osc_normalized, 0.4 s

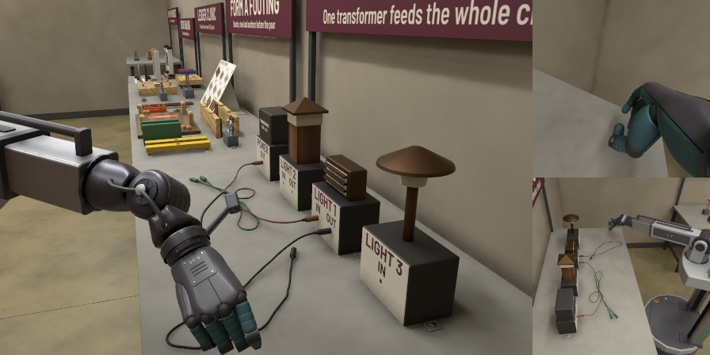R 762 -293 928, 43 -4 -90, 37 -90 21, 7, tips 17 29 104, 18 67 105, 6 36 87, -9 32 79, -18 32 70. Base. Camera 827 -756 1309, -10 94 -33, 100 9 -2

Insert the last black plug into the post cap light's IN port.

[0.011, 0.195, -0.021, 0.040, 0.022, 0.129, 0.85, 0.000, 0.000, 0.000, 0.000, 0.000, 0.000, 0.000, 0.000, 0.000, 0.000, 0.000, 0.000, 0.000, 0.000, 0.000, 0.000, 0.000, 0.000]
